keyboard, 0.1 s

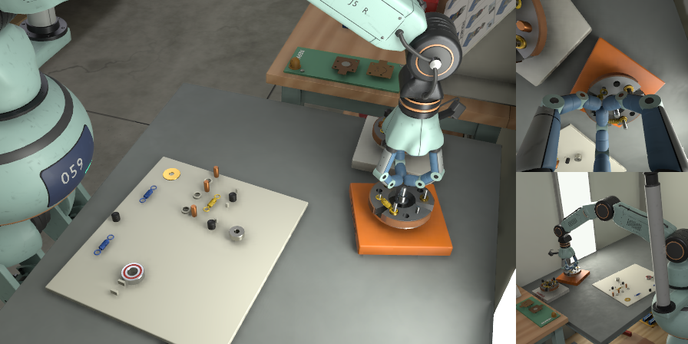R 237 647 694, 0 100 -1, 1 -1 -100, 4, tips 0 -10 132, 9 5 132, -8 5 132. Base. Camera 717, 0 67 74, 100 0 0

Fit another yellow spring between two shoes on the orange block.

> f3 x3
